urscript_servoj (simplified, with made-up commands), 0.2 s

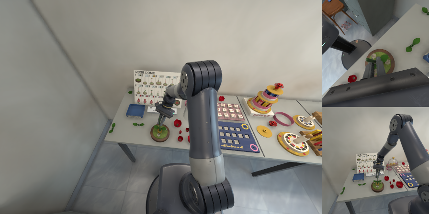R joints -18 48 86 25 73 -146, 403 205 141, -48 28 -83, 50 86 -1, 10. Torso joints 538. Base. Head 6 50. Camera 18 161 779, 63 6 -77, 10 -100 0
servoj([-0.3066, 0.8336, 1.4964, 0.4430, 1.2683, -2.5400])
rq_move(233)
set_torso([0.538])
set_base([0.000, 0.000, 0.0000])
set_head([0.0993, 0.8783])

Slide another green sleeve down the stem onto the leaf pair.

servoj([-0.3052, 0.8636, 1.4989, 0.4484, 1.2392, -2.5562])
rq_move(234)
set_base([0.000, 0.000, 0.0001])
